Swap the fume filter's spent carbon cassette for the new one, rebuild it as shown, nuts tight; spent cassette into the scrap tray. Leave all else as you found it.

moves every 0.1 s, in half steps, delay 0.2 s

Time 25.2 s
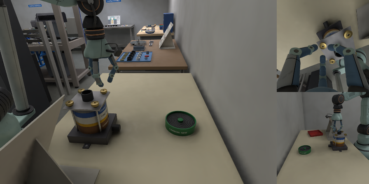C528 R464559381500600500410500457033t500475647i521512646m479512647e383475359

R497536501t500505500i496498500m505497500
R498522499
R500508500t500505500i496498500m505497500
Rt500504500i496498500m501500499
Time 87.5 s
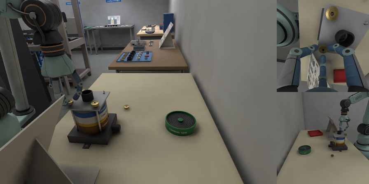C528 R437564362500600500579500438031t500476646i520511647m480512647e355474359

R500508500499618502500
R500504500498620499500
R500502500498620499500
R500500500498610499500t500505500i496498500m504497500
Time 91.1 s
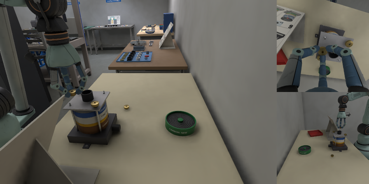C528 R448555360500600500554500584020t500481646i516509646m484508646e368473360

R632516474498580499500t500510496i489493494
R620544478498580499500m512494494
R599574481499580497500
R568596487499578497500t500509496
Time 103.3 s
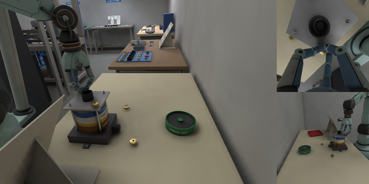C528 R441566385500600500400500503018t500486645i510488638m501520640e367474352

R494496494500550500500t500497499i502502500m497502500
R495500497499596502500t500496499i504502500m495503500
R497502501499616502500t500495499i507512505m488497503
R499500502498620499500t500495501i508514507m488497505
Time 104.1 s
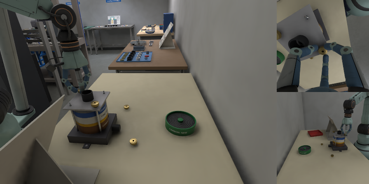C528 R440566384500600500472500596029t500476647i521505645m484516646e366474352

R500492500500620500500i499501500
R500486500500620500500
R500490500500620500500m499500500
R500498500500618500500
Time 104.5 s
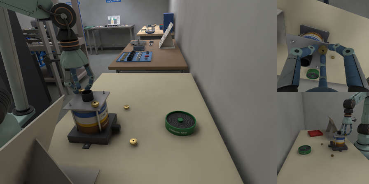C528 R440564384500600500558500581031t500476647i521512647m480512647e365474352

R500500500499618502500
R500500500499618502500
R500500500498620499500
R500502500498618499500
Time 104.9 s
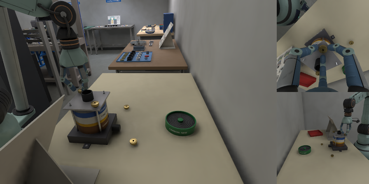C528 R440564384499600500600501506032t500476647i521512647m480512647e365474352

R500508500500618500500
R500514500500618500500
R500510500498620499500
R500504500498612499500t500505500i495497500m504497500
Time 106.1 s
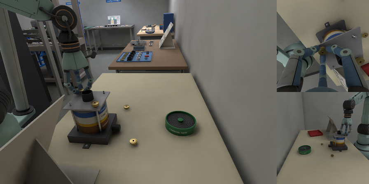C528 R440567384500600500562500421019t500482646i514509646m484508646e366474352

R501498498502382501500m526486482
R501498498500384500500t500521488
R500498500500384500500
R501498498500384500500
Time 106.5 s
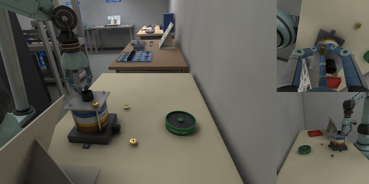C528 R440567384500600500600500497019t500482646i515508646m485509645e366474352

R501498498502384501500
R501498498502384501500
R501498498500384500500
R501498498500384500500
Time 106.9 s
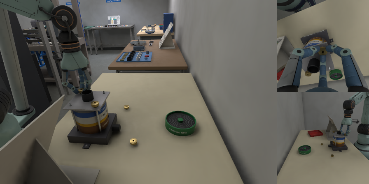C528 R440567384499600500567500574019t500483646i515508646m485509645e366474352

R501498498500384500500
R501498498502384501500
R501498498502382501500i474484481m524484483
R501498498500382500500
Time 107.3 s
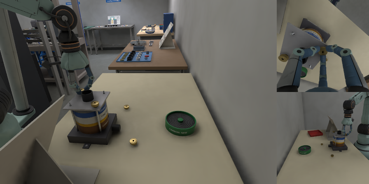C528 R440567384500600500487500599019t500483645i515509646m485509645e366474352

R500498500501384498500
R501498498501382498500
R501498498500384500500
R500498500500392500500
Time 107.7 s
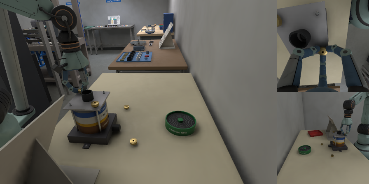C528 R440567384500600500415500553019t500483645i515509646m484509645e366474352

R500498500500430500500
hold
hold
Rm526486482
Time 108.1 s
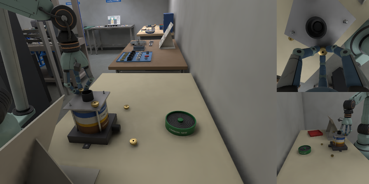C528 R440566384500600500400500504019t500483645i514509646m484508645e366474352

hold
hold
hold
R501498498
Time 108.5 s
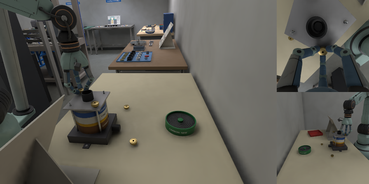C528 R440566384500600500400500504019t500483645i515509646m485509645e366474352

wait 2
R500496500t500511495i486491492m514492492
R500494500500508500500t500501500i499500500m501500500
R500494500500548500500t500498500i502501500m498501500
R500496500500594500500t500497500i502501500m498501500
R499498502500616500500t500498499i501501499
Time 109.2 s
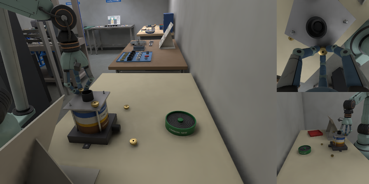C528 R440566384500600500401500511022t500482646i516510647m484510646e366474352

R499500502500620500500
R500500500500618500500
R500500500499620502500
R500500500499620502500i501501500m499500500
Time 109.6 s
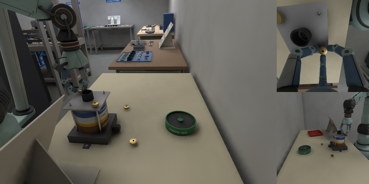C528 R440566385500600500442500582026t500479645i518511646m482511646e366474352

R500500500498618499500t500499501i502501501
R500492500498618499500
R500486500500620500500t500499501m499501501
R500490500500620500500t500499500
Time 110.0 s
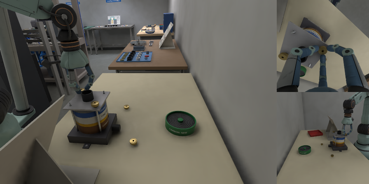C528 R440565384500600500527500596027t500479646i519511646m482511646e366474352

R500496500500620500500t500499500i501500500m499501500
R500500500500620500500
R500500500500618500500m499500500
R500500500500618500500
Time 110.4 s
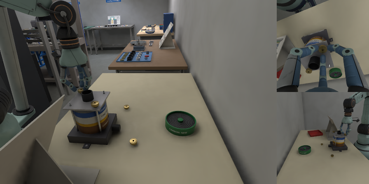C528 R440564384500600500592500538029t500477646i520511647m481512646e365474352

R500502500498620499500
R500508500498620499500
R500512500500618500500
R500510500500620500500t500499500
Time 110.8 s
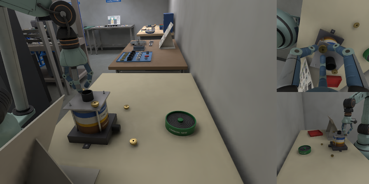C528 R440564384500600500588500453030t500477646i520511647m480511647e365474352

R500504500500610500500t500504500i496498500m504498500
R501504498500570500500
R499504497t500504500i496498500m505498500
R501504498500492500500t500500499i499499499m501499499
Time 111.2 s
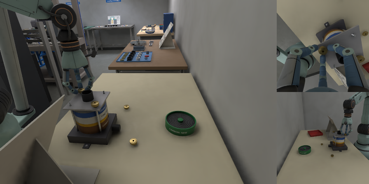C528 R440566385500600501525500403027t500479646i519511647m481511647e366474352

R500502500500472500500t500507497i490495495m510494495
R500500500500436500500t500515493i482489489m518489489
R500500500500402500500t500520490i476486485m524486484
R500500500500386500500t500520489i476485484m525487483
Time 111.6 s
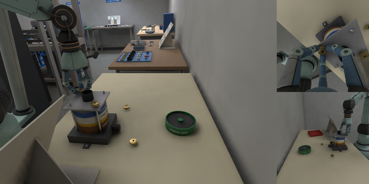C528 R440566384500600500536500407021t500481646i515509646m484509646e366474352

R500498500500382500500t500521489i476484483m526487483
R500498500502384501500
R501498498502386501500
R501498498500384500500
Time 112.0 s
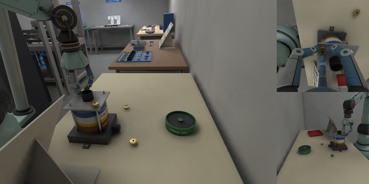C528 R440566384500600500594500465019t500482645i514509645m484508645e366474352

R498498499500384500500
R499498497502382501500
R501498498502384501500
R501498498500384500500
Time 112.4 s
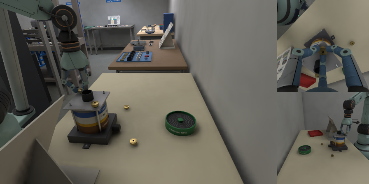C528 R440566384500600500587500549019t500482645i515509645m485508645e366474352

R501498498500382500500
R501498498500384500500
R501498498500382500500
R501498498502384501500
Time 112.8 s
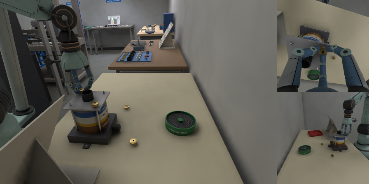C528 R440566384500600500518500598019t500483645i515509645m485509645e366474352

R501498498502384501500i476483482
R501498498500384500500
R501498498501384498500
R501498498501384498500
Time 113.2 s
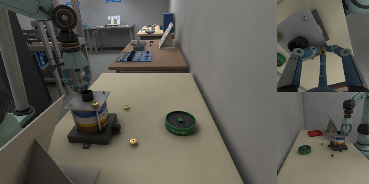C528 R440566384500600500437500577019t500483645i515509645m485509645e366474352

R501498498500392500500
R501498498500432500500
R501500498500476500500
R501500498500496500500
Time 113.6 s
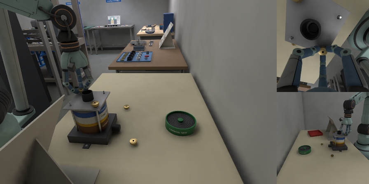C528 R440566384500600500400500508019t500483645i515509645m485509646e366474352

hold
hold
R500496500t500515492i482486488m520489488
R500494500500510500500t500505498i493495497m507496497
R500496500500550500500t500499500i501501500m499501500
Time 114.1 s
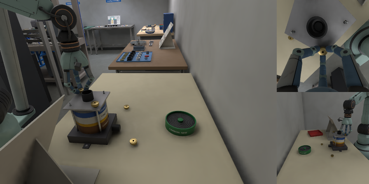C528 R440566384500600500400500503019t500483645i515509645m485509646e366474352

R500496500500594500500t500497500i502502500m498501500
R500498500500616500500
R500498500498618499500
R500500500498622499500t500501500
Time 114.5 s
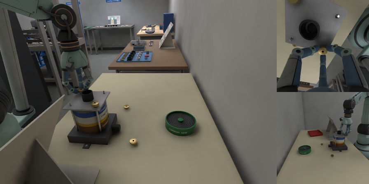C528 R440566384500600500412500548025t500480646i517510646m483511646e366474352

R500500500500622500500t500501500
R500500500500618500500
R500500500500620500500
R500494500500620500500
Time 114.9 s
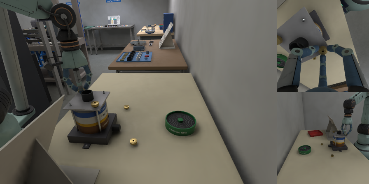C528 R440565384500600500483500599025t500480646i517511646m482510646e366474352

R500488500500618500500
R500490500500618500500
R500496500500618500500t500498500i502500500m498501500
R500500500500620500500
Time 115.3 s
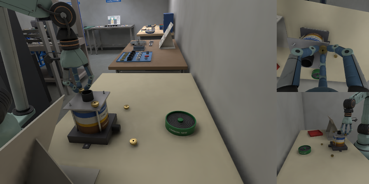C528 R440564384500600500566500575025t500480646i517511646m482510646e365474351

R500500500500620500500t500497501i502501501
R500500500500622500500
R500500500500620500500
R500508500500620500500i501500500
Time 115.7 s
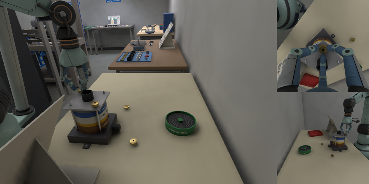C528 R440564384500600500600500496029t500477646i519511646m481511646e365474351

R500514500498620499500
R500510500498620499500
R500504500500612500500t500505500i495497500m503498501
R500502500500570500500i495498500
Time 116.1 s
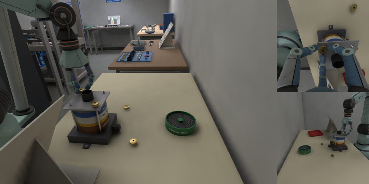C528 R440565384500600500559500419030t500477647i520512647m480511646e365474352

R501504498t500505500i495497500m504498500
R501504498500492500500t500502499i497498498m503498498
R500502500500472500500t500510495i487492493m513493493
R500500500500436500500t500519489i478487485m523487485
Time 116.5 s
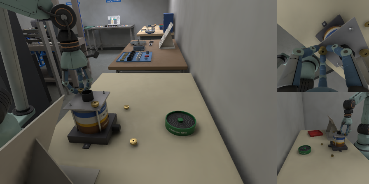C528 R440566384500600500522500402023t500480647i517509647m483510647e366474352

R500500500500402500500t500522487i474484481m527485481
R500500500502386501500m526486482
R501498498502384501500i475484482
R501498498500384500500t500520489
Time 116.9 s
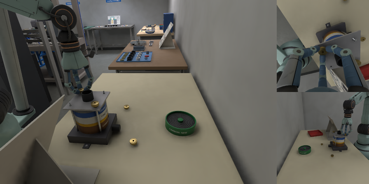C528 R440566384500600500570500428019t500482645i514509645m484508645e366474352

R501498498500384500500t500521489
R501498498500384500500
R501498498502382501500
R501498498502382501500
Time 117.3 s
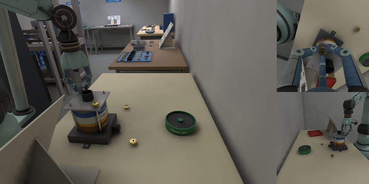C528 R440566384500600500600500507019t500482645i515509645m485508645e366474352

R501498498500384500500
R501498498500382500500
R501498498500384500500
R501498498500382500500
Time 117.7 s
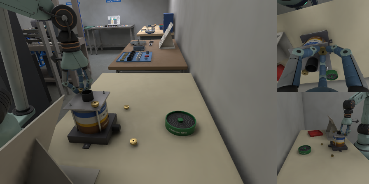C528 R440566384500600500559500581019t500482645i515509645m485508645e366474352

R501498498500382500500
R501498498502384501500
R501498498502384501500i476483482
R501498498500382500500
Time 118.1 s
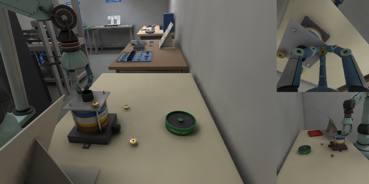C528 R440566384500600500476500597019t500483645i515509645m485508645e366474352

R501498498501382498500
R501498498501384498500
R501498498500390500500
R500498500500430500500
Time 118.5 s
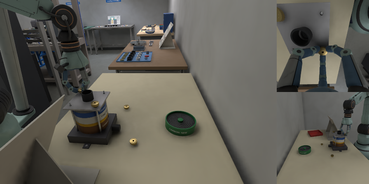C528 R440566384500600500410500544019t500483645i515509645m484508645e366474352

R500498500500474500500
hold
hold
R500496500t500516492i481486488m520490489
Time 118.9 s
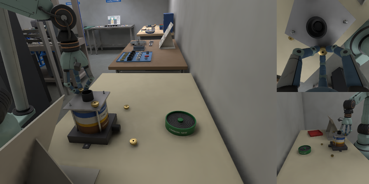C528 R440566384500600500400500503019t500483645i515509645m484508645e366474352

R500494500500508500500t500506498i493495497m507496497
R500496500500550500500t500499500i501501500m499500500
R500496500500594500500t500497500i502501500m498501500
R500498500500614500500i501501499
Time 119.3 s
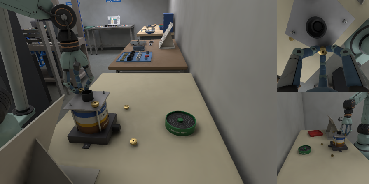C528 R440566384500600500402500519022t500481646i516509646m484509646e366474352

R500498500500618500500m499500499
R500500500500620500500
R500500500499620502500
R500502500499618502500
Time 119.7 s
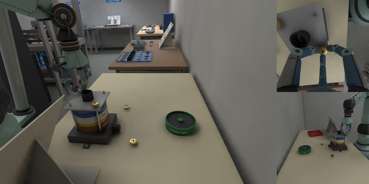C528 R440565384500600500452500588025t500479646i518510646m482510645e365474352

R500500500498620499500i501501500
R500494500498618499500
R500488500500618500500
R500490500500620500500t500499501m499501501
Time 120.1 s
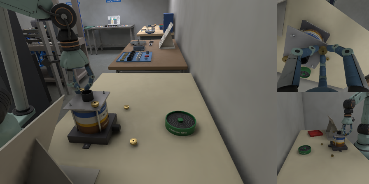C528 R440565384500600500538500593026t500479646i518511646m482510645e365474352

R500496500500620500500t500498501i501501501
R500500500500620500500i502501501m498501501
R500500500500620500500
R500500500500620500500t500499500
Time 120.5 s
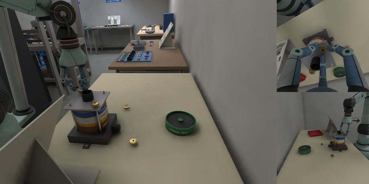C528 R440564384500600500596500528029t500478647i519512646m481511646e365474352

R500500500498620499500
R500506500498620499500m500501500
R500512500500620500500
R500510500500620500500
